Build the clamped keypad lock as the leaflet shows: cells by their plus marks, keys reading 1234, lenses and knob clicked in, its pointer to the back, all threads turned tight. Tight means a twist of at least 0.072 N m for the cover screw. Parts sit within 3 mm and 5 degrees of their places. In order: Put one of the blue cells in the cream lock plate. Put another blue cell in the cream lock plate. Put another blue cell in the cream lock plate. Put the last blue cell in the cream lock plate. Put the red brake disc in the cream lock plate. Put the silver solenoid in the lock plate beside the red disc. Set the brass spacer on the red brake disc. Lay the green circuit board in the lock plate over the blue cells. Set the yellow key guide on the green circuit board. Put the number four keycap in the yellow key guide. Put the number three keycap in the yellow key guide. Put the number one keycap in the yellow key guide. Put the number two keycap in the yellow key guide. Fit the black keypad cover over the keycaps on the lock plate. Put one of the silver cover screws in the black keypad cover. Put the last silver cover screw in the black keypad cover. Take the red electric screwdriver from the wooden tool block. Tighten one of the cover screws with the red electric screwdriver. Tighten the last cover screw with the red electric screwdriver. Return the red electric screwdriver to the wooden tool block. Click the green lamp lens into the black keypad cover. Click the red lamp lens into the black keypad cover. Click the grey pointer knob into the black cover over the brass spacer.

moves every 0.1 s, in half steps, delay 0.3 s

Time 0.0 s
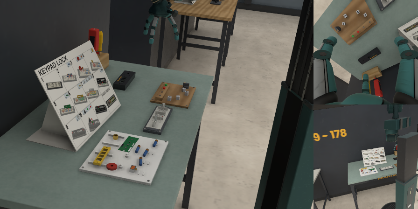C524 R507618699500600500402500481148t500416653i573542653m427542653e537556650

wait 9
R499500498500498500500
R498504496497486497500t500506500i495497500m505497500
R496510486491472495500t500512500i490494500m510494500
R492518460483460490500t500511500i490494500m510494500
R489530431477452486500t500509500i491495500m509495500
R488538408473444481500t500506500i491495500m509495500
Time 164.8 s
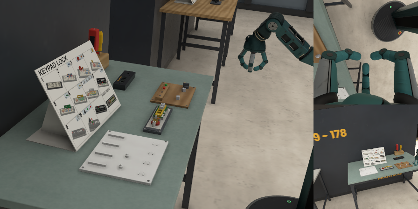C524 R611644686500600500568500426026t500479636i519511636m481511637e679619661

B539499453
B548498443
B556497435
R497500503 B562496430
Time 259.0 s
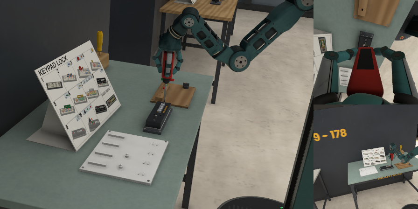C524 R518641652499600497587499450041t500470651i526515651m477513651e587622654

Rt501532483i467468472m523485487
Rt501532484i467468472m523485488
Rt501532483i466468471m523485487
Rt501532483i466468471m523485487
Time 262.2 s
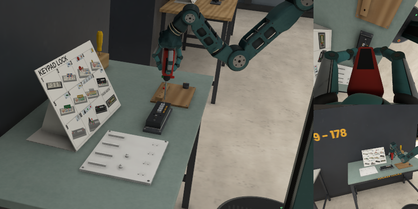C524 R519638652500600498591499459041t500470651i526515651m477513651e585621655

Rt501532483i466468472m523485487
R500496503t501532483i466468471m523485487
R497496509t501532483i466468472m523485487
R488492527500504500500t501532483i467468472m523485487
R477486553501508501500t501532483i467468472m523485487
R466480576501512501500t501532483i466468472m523485487
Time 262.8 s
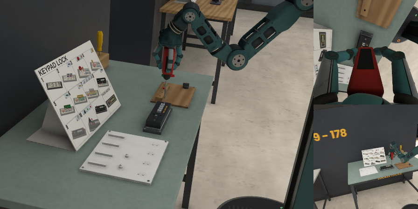C524 R518637652500600498591499459041t500470651i526515651m477513651e585620655

R458476593503514500500t501532483i466468471m523485487
R456474601503514500500t501532483i466468471m523485487
R454472603501512501500t501532483i466468472m523485487
R460476591501510501500t501532483i466468472m523484487
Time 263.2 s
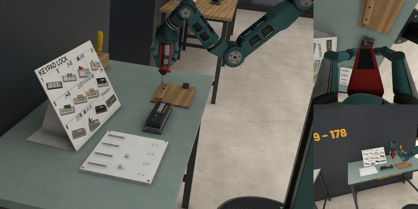C524 R514634662500600498589499454041t500470651i526515651m477513651e581618659

R471482571501508501500t501532483i466468472m523484487
R481496546501506501500t501532483i466468471m523484487
R491514521t501532483i466468471m523484487
R497520506t501532483i466468472m523484487
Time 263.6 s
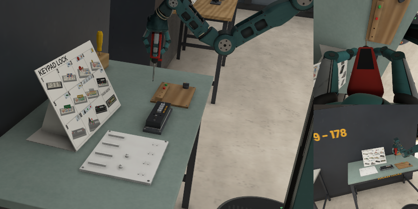C524 R504630683500600499584499446041t500470651i526515651m477513651e574609669

Rt501532483i466468472m523484487
Rt501532483i466468472m523484487
Rt501532483i466468472m523484487
Rt501532483i466468472m523484487
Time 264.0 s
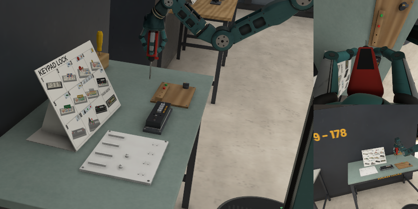C524 R502632689500600500583500444041t500470651i526515651m477513651e573608672

Rt501532483i466468472m523484487 B503500500
Rt501532483i466468472m523484487 B511500500
Rt501532483i466468472m523484487 B524500500
Rt501532483i466468472m523484487 B537500500
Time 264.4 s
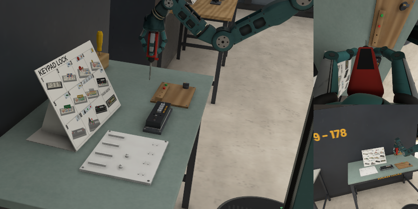C524 R502632689500600500583500444041t500470651i526515651m477513651e573608672

Rt501532483i466468472m523484487 B548500500
Rt501532483i466468472m523484487 B556500500
Rt501532483i466468472m523484487 B561500500
R500498500t501532483i466468472m523484487 B565500500
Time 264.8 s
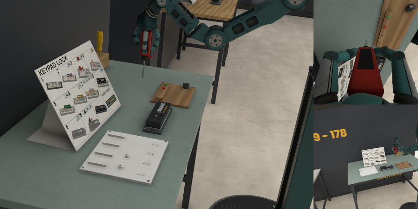C524 R491631692499600500583501444041t500470651i526515651m477513651e564608674

Rt501532483i466468472m523484487 B566500500
Rt501532483i466468472m523484487 B564500500
Rt501532483i466468472m523484487 B559500500
Rt501532483i466468472m523484487 B553500500
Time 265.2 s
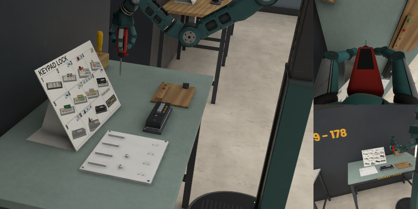C524 R465632698500600500583500444041t500470651i526515651m477513651e540608680

Rt501532483i466468471m523484487 B543500500
Rt501532483i466468471m523484487 B531500500
Rt501532483i466468472m523484487 B519500500
Rt501532483i466468472m523484487
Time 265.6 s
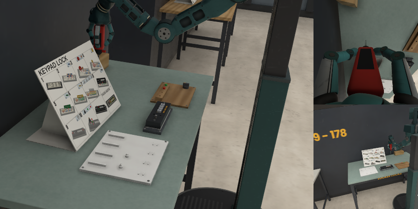C524 R441633703500600500583500444041t500470651i526515651m477513651e515608685

Rt501532483i466468472m523484487
Rt501532483i466468472m523484487
Rt501532483i466468472m523484487
Rt501532483i466468472m523484487
